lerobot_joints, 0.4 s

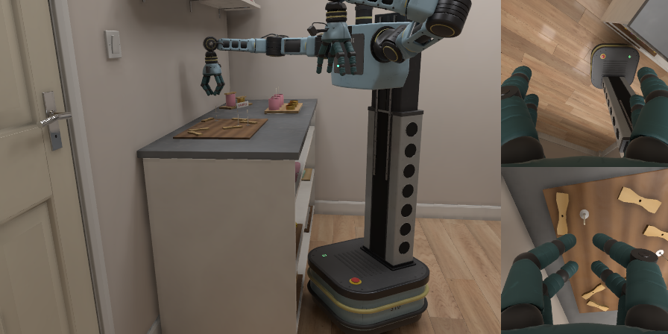R joints 93 70 -88 59 -91 95 30, 486 -567 969, 0 0 -100, -76 65 0, 17, tips 18 -16 131, 19 17 132, -19 16 131, -19 -16 131. L joints 144 75 -117 124 -64 104 -41, 349 290 1095, 0 0 -100, 0 -100 0, 112, tips 19 66 131, 19 -66 131, -19 -66 131, -19 66 131. Torso joints 671. Base. Camera 1046 1412 1171, -33 -90 -27, -93 36 -4
{"right_j1.pos": 92.8, "right_j2.pos": 69.6, "right_j3.pos": -87.9, "right_j4.pos": 58.9, "right_j5.pos": -91.5, "right_j6.pos": 94.6, "right_j7.pos": 29.5, "right_grip.pos": 15, "right_thumb_x.pos": 18.4, "right_thumb_y.pos": -16.5, "right_thumb_z.pos": 131.3, "right_index_x.pos": 18.6, "right_index_y.pos": 16.6, "right_index_z.pos": 131.6, "right_middle_x.pos": -18.6, "right_middle_y.pos": 15.8, "right_middle_z.pos": 131.0, "right_ring_x.pos": -18.6, "right_ring_y.pos": -15.8, "right_ring_z.pos": 131.1, "left_j1.pos": 144.4, "left_j2.pos": 74.8, "left_j3.pos": -117.0, "left_j4.pos": 124.0, "left_j5.pos": -64.3, "left_j6.pos": 104.0, "left_j7.pos": -40.9, "left_grip.pos": 100, "left_thumb_x.pos": 18.6, "left_thumb_y.pos": 66.1, "left_thumb_z.pos": 131.0, "left_index_x.pos": 18.6, "left_index_y.pos": -66.1, "left_index_z.pos": 131.0, "left_middle_x.pos": -18.6, "left_middle_y.pos": -66.1, "left_middle_z.pos": 131.0, "left_ring_x.pos": -18.6, "left_ring_y.pos": 66.1, "left_ring_z.pos": 131.0, "t1.pos": 671.4, "forward.pos": 0.0, "left.pos": 0.0, "turn_left.pos": 0.0}

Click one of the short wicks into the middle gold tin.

{"right_j1.pos": 84.9, "right_j2.pos": 69.6, "right_j3.pos": -89.1, "right_j4.pos": 59.0, "right_j5.pos": -89.3, "right_j6.pos": 85.6, "right_j7.pos": 29.7, "right_grip.pos": 15, "right_thumb_x.pos": 18.4, "right_thumb_y.pos": -16.4, "right_thumb_z.pos": 131.3, "right_index_x.pos": 18.6, "right_index_y.pos": 16.6, "right_index_z.pos": 131.6, "right_middle_x.pos": -18.6, "right_middle_y.pos": 15.9, "right_middle_z.pos": 131.4, "right_ring_x.pos": -18.6, "right_ring_y.pos": -16.0, "right_ring_z.pos": 131.2, "left_j1.pos": 144.4, "left_j2.pos": 74.9, "left_j3.pos": -117.0, "left_j4.pos": 124.0, "left_j5.pos": -64.3, "left_j6.pos": 104.0, "left_j7.pos": -40.9, "left_grip.pos": 100, "left_thumb_x.pos": 18.6, "left_thumb_y.pos": 66.1, "left_thumb_z.pos": 131.0, "left_index_x.pos": 18.6, "left_index_y.pos": -66.1, "left_index_z.pos": 131.0, "left_middle_x.pos": -18.6, "left_middle_y.pos": -66.1, "left_middle_z.pos": 131.0, "left_ring_x.pos": -18.6, "left_ring_y.pos": 66.1, "left_ring_z.pos": 131.0, "t1.pos": 671.4, "forward.pos": 0.1, "left.pos": 0.2, "turn_left.pos": 0.0}
